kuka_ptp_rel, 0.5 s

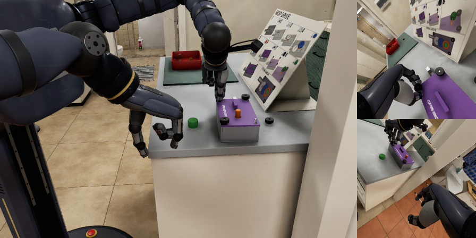R joints 100 54 -95 127 77 -56 32, 452 -107 1006, 0 0 -100, 69 72 0, 27, tips 15 17 124, 15 75 125, 6 43 74, -10 41 66, -21 39 59. L joints 108 42 -119 107 89 -107 165, 468 296 950, 0 0 -100, 25 -97 0, 17, tips 16 -31 124, 24 -62 126, 6 -64 125, -10 -40 66, -21 -39 60. Torso joints 673. Base. Camera 656 -509 1286, -34 83 -45, 93 36 -4

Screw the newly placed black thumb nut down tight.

R: PTP_REL {A1 -0.02, A2 -0.05, A3 -0.02, A4 0.00, A5 -0.06, A6 0.00, A7 0.05}
R: GRIP(26.6)
L: PTP_REL {A1 6.35, A2 16.20, A3 -5.95, A4 20.81, A5 -30.87, A6 20.42, A7 -48.03}
L: GRIP(0.2)
L: SET_thumb({thumb_x 0.9, thumb_y -13.5, thumb_z -4.6})
L: SET_index({index_x -1.4, index_y 6.2, index_z -2.0})
L: SET_middle({middle_x -0.7, middle_y 6.4, middle_z -2.1})
L: SET_ring({ring_x 0.1, ring_y 0.2, ring_z -4.0})
L: SET_little({little_x 0.5, little_y 0.0, little_z -4.0})
